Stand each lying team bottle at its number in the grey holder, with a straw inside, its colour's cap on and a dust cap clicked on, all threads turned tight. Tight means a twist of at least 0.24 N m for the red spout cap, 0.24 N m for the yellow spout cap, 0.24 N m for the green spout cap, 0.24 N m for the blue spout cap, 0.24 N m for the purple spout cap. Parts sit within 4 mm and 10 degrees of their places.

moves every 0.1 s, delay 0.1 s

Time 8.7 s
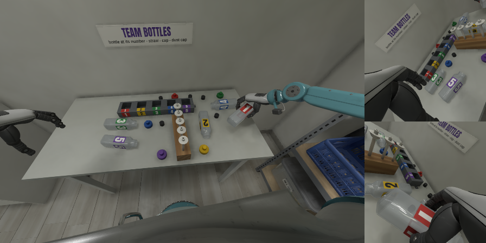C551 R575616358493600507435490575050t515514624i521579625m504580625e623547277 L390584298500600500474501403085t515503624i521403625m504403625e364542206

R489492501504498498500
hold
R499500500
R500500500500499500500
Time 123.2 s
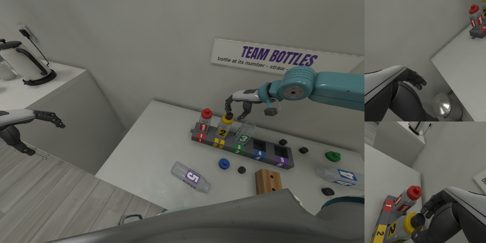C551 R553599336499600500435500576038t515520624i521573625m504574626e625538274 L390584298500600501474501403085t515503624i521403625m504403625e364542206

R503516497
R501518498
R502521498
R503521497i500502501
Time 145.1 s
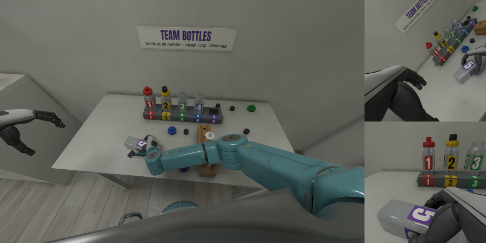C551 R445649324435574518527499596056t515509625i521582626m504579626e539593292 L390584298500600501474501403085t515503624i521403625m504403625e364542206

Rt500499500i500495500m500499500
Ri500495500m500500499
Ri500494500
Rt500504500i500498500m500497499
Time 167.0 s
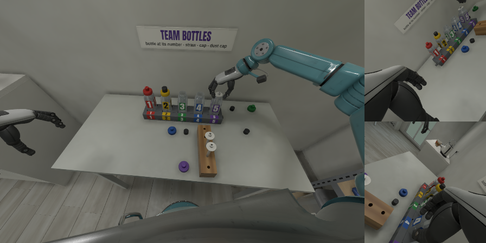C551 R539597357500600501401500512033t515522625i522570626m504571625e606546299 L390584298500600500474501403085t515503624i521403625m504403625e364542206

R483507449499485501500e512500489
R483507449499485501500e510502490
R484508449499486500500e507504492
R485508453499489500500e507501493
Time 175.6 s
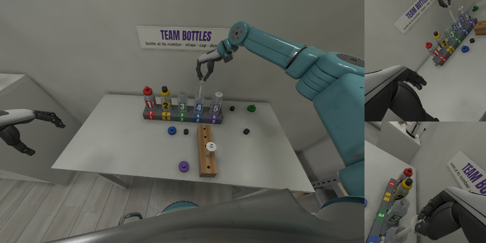C551 R522591385495600499417497556006t516535624i521556625m504556625e583545313 L390584298500600501474501403085t515503624i521403625m504403625e364542206

R499537500e498514499
R500528500
R500519500
R500512500
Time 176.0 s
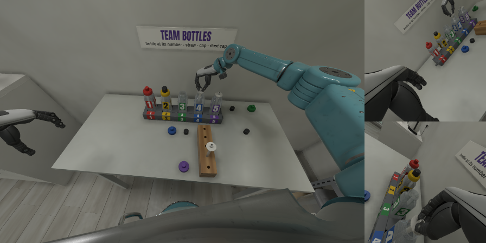C551 R522604385495600499417497556006t516535624i521556625m504556625e582550312 L390584298500600501474501403085t515503624i521403625m504403625e364542206

R500510500
R500508500
hold
hold
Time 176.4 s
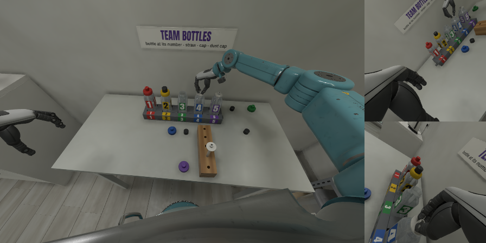C551 R522607385495600500417496556006t516535624i521556625m504556625e581552312 L390584298500600501474501403085t515503624i521403625m504403625e364542206

R500500500t501507498i500495498m500498499
R500499500t500502500i500498500m500499500
Rt500499500i500501500m500501500
R501497500t500499500i500501500m500501500
R501487498t500498500i500502500m500502500
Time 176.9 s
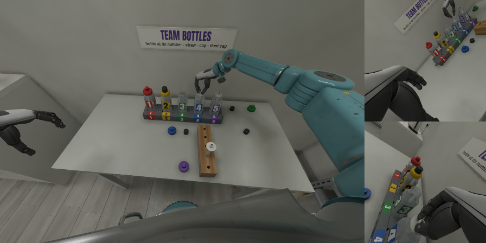C551 R522607385495600499417497556007t516534625i521557626m504556625e581552312 L390585298500600500474501403085t515503624i521403625m504403625e364542206

R500476495t500498500i500503500m500503500
R500474482500497500500t500495500i499507500m500507500
R501479467500493499500t500490500i500512500m500512500
R503488455500488499500m500511500e532492485
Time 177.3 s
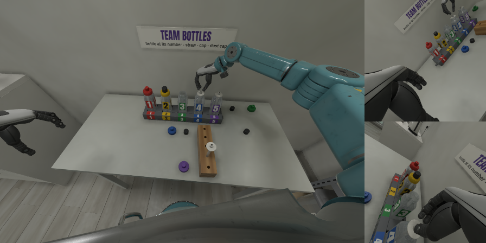C551 R522598379496600500416497553017t515530625i521562626m504562625e589547310 L390585298500600501474501403085t515503624i521403625m504403625e364542206

R503496449500484499500e530495484
R502502446500482499500e528498483
R502504446500481499500
R502505446500481499500
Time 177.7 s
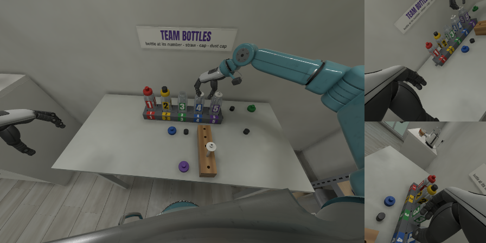C551 R523596358498600500406498533033t515523625i521570626m504571625e601546302 L390585298500600500474501403085t515503624i521403625m504403625e364542206

R502506446500482499500
R503506446499482499500
R503507446499482499500
R503508446500482500500e515500485
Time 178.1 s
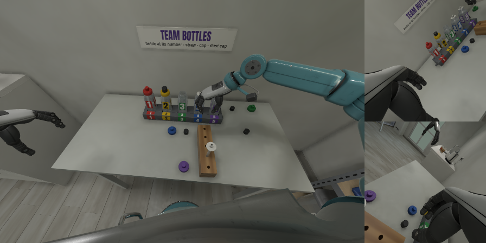C551 R525598334499600500400499506033t515523625i521570626m504571625e610547295 L390584298500600501474501403085t515503624i521403625m504403625e364542206

R503508446500482500500e513499486
R503508450499486500500
R502509457499491500500
R501510471499496500500
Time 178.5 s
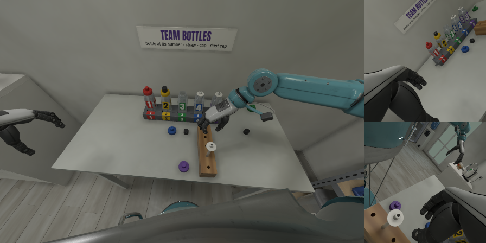C551 R526601315500600501401500486033t515523625i521570626m504571625e614547291 L390584298500600501474501403085t515503624i521403625m504403625e364542206

R501510485
R500507494
hold
hold
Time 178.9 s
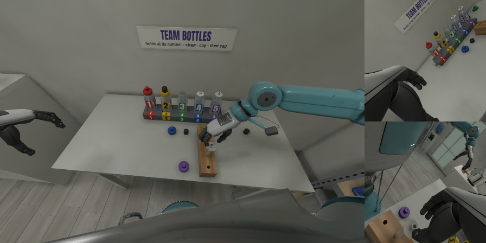C551 R527605306500600500402500482033t515523625i521570626m504571625e616548288 L390584298500600500474501403085t515503624i521403625m504403625e364542206

hold
R501507501500499500500t500503500i500498500
R502513501t500507499i500495499m500498500
R502515500t500504500i500497500
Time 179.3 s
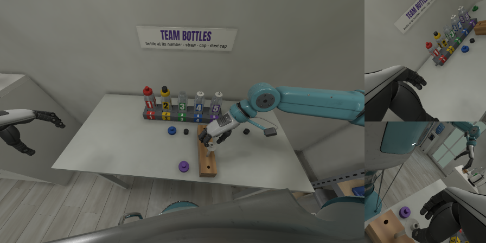C551 R527608306500600500402500481029t515525625i521568626m504571625e616549288 L390584298500600501474501403085t515503624i521403625m504403625e364542206

R501512500t500503499i500497499
R500507500t500507498i499495499m500497499
Rt500501500i500499500m500499500
Rt500498501i500502501m500498500
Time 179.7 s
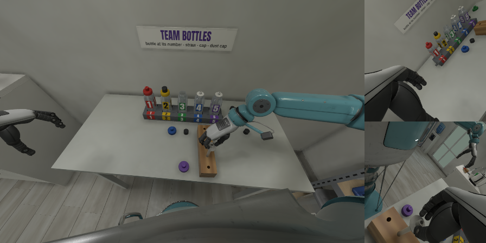C551 R527611306500600500402500481022t515529624i521565625m504568625e616551288 L390584298500600501474501403085t515503624i521403625m504403625e364542206

hold
R500500500t500501500i500498500m500498500
R500501500500500499500t500505500i500494500m500495500
R500503500
Rt500504500i500495500m500495500
Rt500504500i500494500m500495500
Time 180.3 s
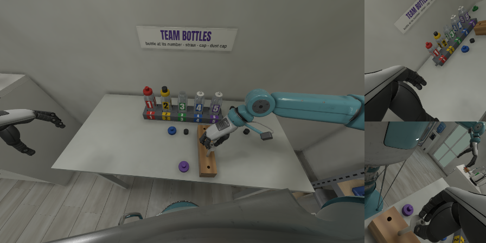C551 R527612306500600500402500481015t515532624i521561626m504563625e615551288 L390584298500600501474501403085t515503624i521403625m504403625e364542206

Rt500504500i500494500m500495500
Rt500504500i500494500m500495500
Rt500499500i500499499m500495500
Rm500495500
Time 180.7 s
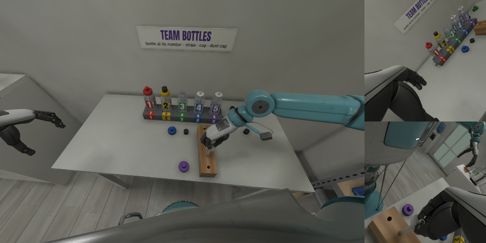C551 R527612306500600500402500481008t515534625i521557626m504558625e615551288 L390584298500600501474501403085t515503624i521403625m504403625e364542206

R500499500t500505499i500495499m500500499
R500491500t501511497i499492498m500500499
R500480500t501514496i499491497
R500467500i499492497m500497498
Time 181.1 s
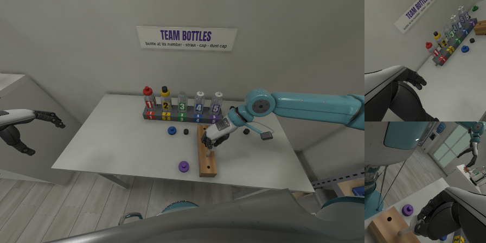C551 R527609306500600500402500481006t515534625i521555626m504557625e616549288 L390584298500600500474501403085t515503624i521403625m504403625e364542206

R500457500t502511497e501482501
R498450503
R498451505t503512497i499491497
R498469504t503513496i499490497m501496499
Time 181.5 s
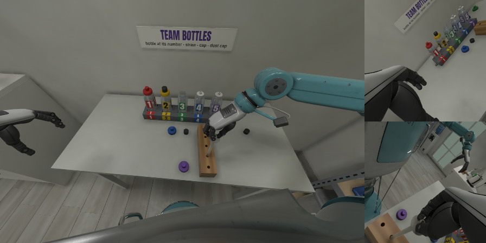C551 R527590307500600501402500481005t514535624i521555626m504556625e616542289 L390584298500600501474501403085t515503624i521403625m504403625e364542206

Rt503514495i499489496
hold
Rm500495498
R500500500
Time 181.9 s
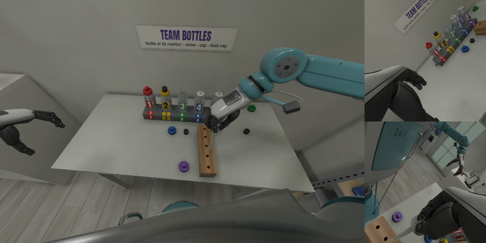C551 R526585308500600500402500481005t514535624i521554626m504556625e615541289 L390584298500600501474501403085t515503624i521403625m504403625e364542206

hold
R498490506500503500500
R494472516500506500500
R490462527500510501500
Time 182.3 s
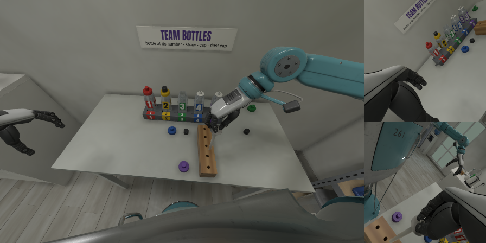C551 R526581310500600500401500484005t514535624i521554626m504556625e614540291 L390584298500600501474501403085t515503624i521403625m504403625e364542206

R487465535500513501500
R485474541500514501500e482488518
R483482546501515501500e479489519
R482487549501515501500e477491519
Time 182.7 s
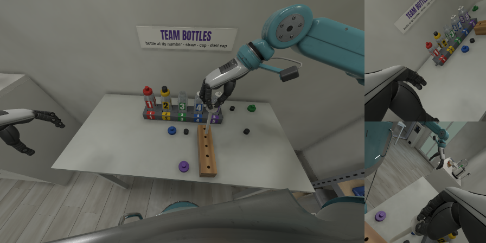C551 R520568325499600500400499503005t514535624i521554626m504556625e606534299 L390584298500600500474501403085t515503624i521403625m504403625e364541206

R482490549501515501500e475493519
R482491549502516501500e474494518
R481493550502516501500e471493518
R481494550501515501500t504514496m500496498e469493517
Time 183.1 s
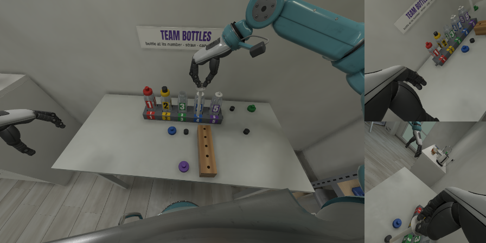C551 R512563346498600501403498526005t514535624i521554626m504556625e594532307 L390584298500600500474500403085t515503624i521403625m504403625e364542206

R481495550501515500500e466493516
R481496551502515500500e463494515
R481497551502515500500e459494514
R482499549501513500500e455494512
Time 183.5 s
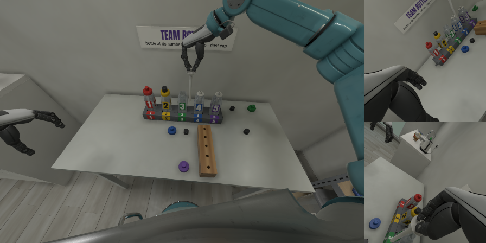C551 R503561368498600502412497546005t515535625i521554626m504556625e578529314 L390584298500600501474501403085t515503624i521403625m504403625e364542206

R484500545501509500500
R488504534501505500500
R493509521
R497508510
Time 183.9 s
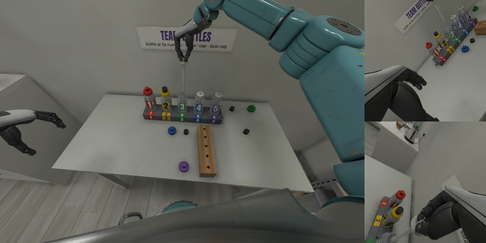C551 R497562385498600502417497556005t515535625i521554626m504556625e561529317 L390585298500600500474501403085t515503624i521403625m504403625e364542206

Rt504512496i499491496m501497499
R500501501501500500500t504510497i499492497m501498499
hold
R500501500m500498499
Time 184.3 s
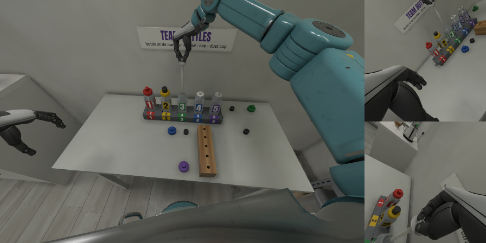C551 R497564386498600503417497556005t515535625i521554626m504556625e560530317 L390585298500600501474501403085t515503624i521403625m504403625e364542206

hold
hold
R502501501499500501500
R503502502497500502500
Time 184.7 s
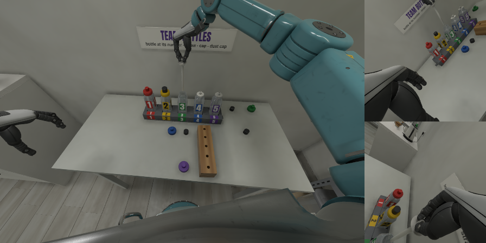C551 R497564386498600503417497556005t516535625i521554626m504556625e560530317 L390585298500600501474501403085t515503624i521403625m504403625e364542206

R502507502
R500513501
R500523500
R500533500
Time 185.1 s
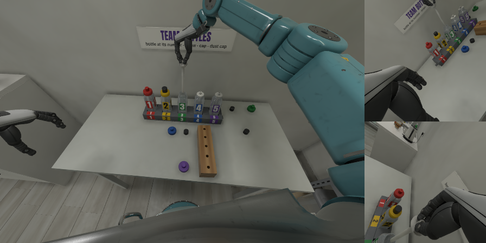C551 R497567387496600501417497556005t516535625i521554626m504556625e560532317 L390585298500600501474501403085t515503624i521403625m504403625e364542206

R500541500
R500546501
R500548500e503522500
R500546500
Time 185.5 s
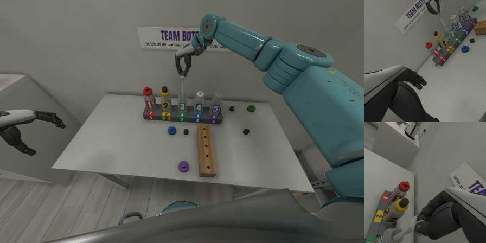C551 R497584387497600501417497556005t516535625i521554626m504556625e562541317 L390585298500600501474501403085t515503624i521403625m504403625e364542206

R500540500
R500533500
R500523500t501510497i499491496
R500514500
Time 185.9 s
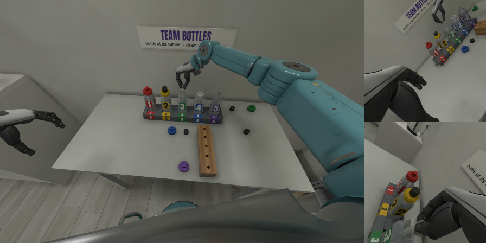C551 R497602387496600501417497556005t516535625i521554626m504556625e561550317 L390584298500600501474501403085t515503624i521403625m504403625e364542206

R500511500
R500510500
R500506500
hold
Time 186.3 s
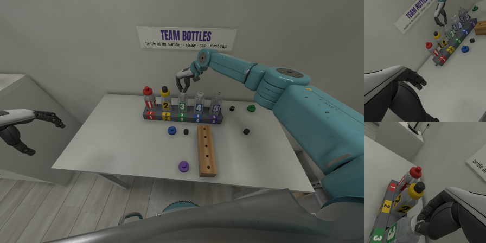C551 R497607387496600501417497556005t515535625i521554625m504556625e560552316 L390585298500600501474501403085t515503624i521403625m504403625e364542206

hold
R501500500t501505499i500496499m500499500
R500499500t500499500i500499500m500500501
R500499500i500501500m500501500
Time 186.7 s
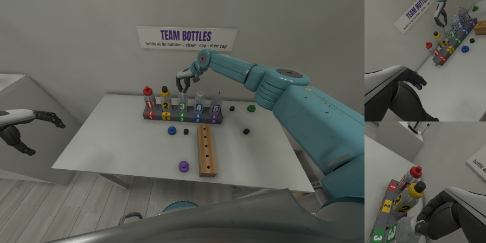C551 R497607387496600501417497556006t515535625i521555626m504557626e560552316 L390585298500600501474501403085t515503624i521403625m504403625e364542206

R500497500t500499500i500501500m500502500
R500488499t500498499i500502499m500503499
R500479496t500497500i500503500m500503500
R500480487500499500500t500493500i500511500m500508500e519486500
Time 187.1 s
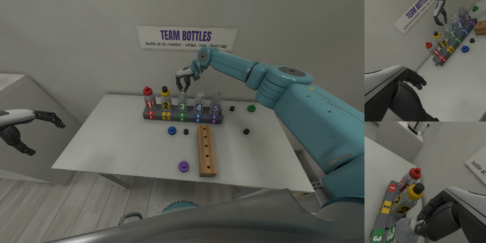C551 R497603386496600501417497556010t515532624i521556625m504559625e561551316 L390585298500600500474501403085t515503624i521403625m504403625e364542206

R500489474500497500500t500488500i500515500m500513500
R501500462500493499500t500485500i500518500m500516500
R501509454500490499500t500483500i500518500m500517500
R501516451499488500500t500482500i500518500m500517500
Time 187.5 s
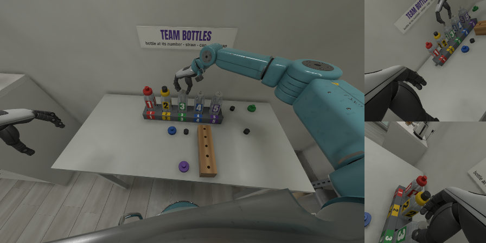C551 R498600374497600501414497550040t515519625i521574626m504574625e572547315 L390584298500600501474501403085t515503624i521403625m504403625e364542206

R501519451499487500500t500484500i500516500m500516500e525507491
R500520452499486499500t500490500e519507492
R500520452499486499500e517507492
R500520452499486500500e516508492
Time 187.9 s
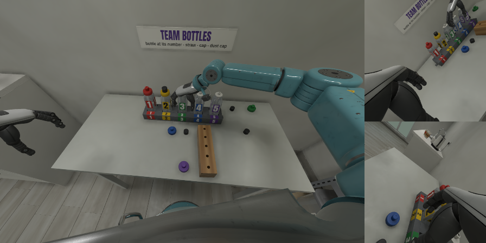C551 R498609350498600500405498530076t515501625i522592626m504592626e585551311 L390584298500600501474501403085t515503624i521403625m504403625e364542206

R501520452500486500500
R501520452500486499500
R501520453500486499500
R501521453499486499500
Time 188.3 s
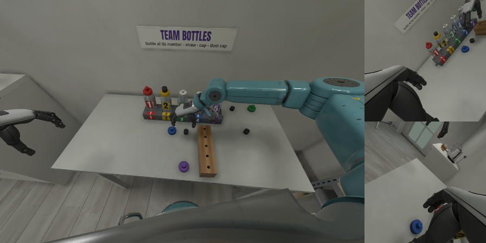C551 R499618330499600501400499510077t515501625i522592626m504592626e590555308 L390584298500600500474501403085t515503624i521403625m504403625e364542206

R500520453499486499500e504509496
R500522453500486499500e503510496
R501524455500487500500e500512496
R501528458499489500500
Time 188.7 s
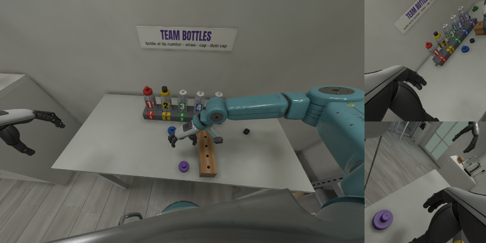C551 R499626312500600501400500492077t515501625i522592626m504593626e591558306 L390584298500600501474501403085t515503624i521403625m504403625e364542206

R500532464499492500500
R500531476500495500500
R500526489500498500500
R501515496
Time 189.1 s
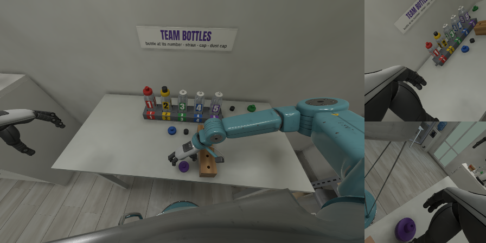C551 R499639299500600500402500481077t515501625i522592626m504593626e591566304 L390584298500600500474501403085t515503624i521403625m504403625e364542206

R500505499
hold
hold
R500514501t500503500i500496500m500495500
R500528501
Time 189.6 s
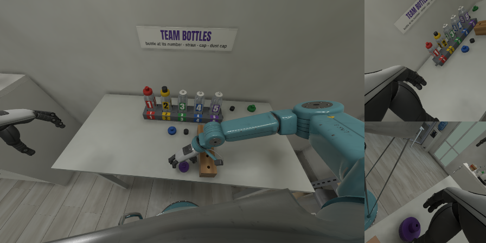C551 R499642298500600500402500481077t515501625i522592626m504592626e589569303 L390584298500600501474501403085t515503624i521403625m504403625e364542206

R500529500t500503500i500496500m500495500
R500522500t500503500i500496500m500495500
R500512500t500503500i500496500m500495500
R500504500t500503500i500496500m500495500
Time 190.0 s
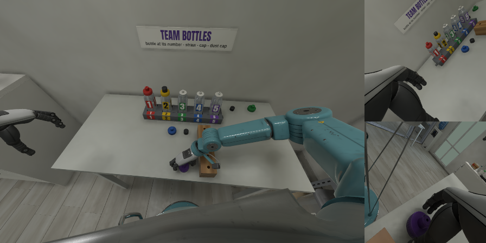C551 R500653298500600500402500481067t515504625i521587626m504586626e587574302 L390584298500600500474501403085t515503624i521403625m504403625e364542206

Rt500503500i500496500m500495500
Rt500503500i500496500m500495500
Rt500503500i500495500m500495500
Rt500504500i500495500m500494500
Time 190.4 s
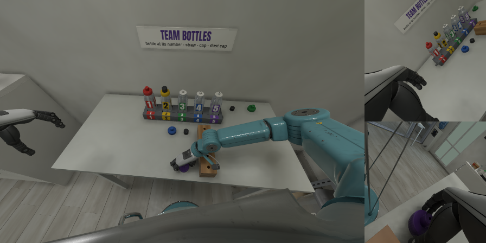C551 R499653298500600500402500481059t515507625i521582626m504580626e587574302 L390584298500600501474501403085t515503624i521403625m504403625e364542206

Ri500495500m500494500
Rt500504500i500495500m500494500
Rt500504500i500494500m500494500
Rt500499500i500494500m500499500
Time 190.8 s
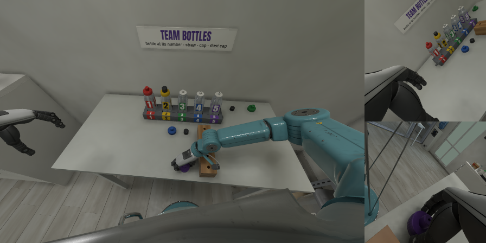C551 R499653298500600500402500481049t515511625i521576626m504573626e587574302 L390584298500600501474501403085t515503624i521403625m504403625e364542206

Rt500499500i500494500
Rt500506499i500497499m500497499
R500499500t501518498i499492498m500493498
R500492500t502527495i499487496m500491497
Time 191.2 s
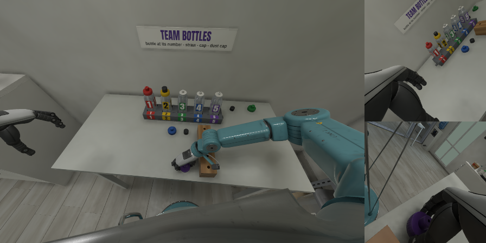C551 R499653298500600500402500481046t515511624i521572626m504571626e587574302 L390584298500600501474501403085t515503624i521403625m504403625e364542206

R500483500t502528495i499484496m500490497
R501473500t502529494i499482495m501488496e506484505
R503464501m501488497
R505458502500497499500
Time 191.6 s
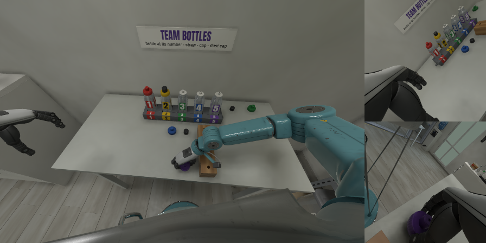C551 R499646299500600500402500481043t516513624i521572625m504571625e589570303 L390584298500600501474501403085t515503624i521403625m504403625e364542206

R508455504500495499500
R513454506500493499500
R517458507500491499500
R516467507499492499500
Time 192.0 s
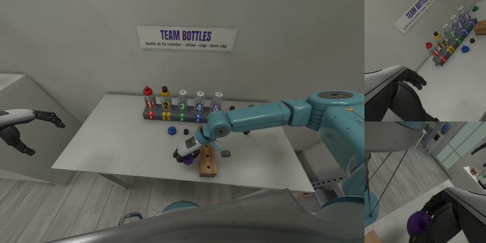C551 R504625301501600501404501473043t516513624i521572625m504571626e596556304 L390584298500600501474501403085t515503624i521403625m504403625e364542206

R514477506499494499500
R508488504
Rt500528494
hold
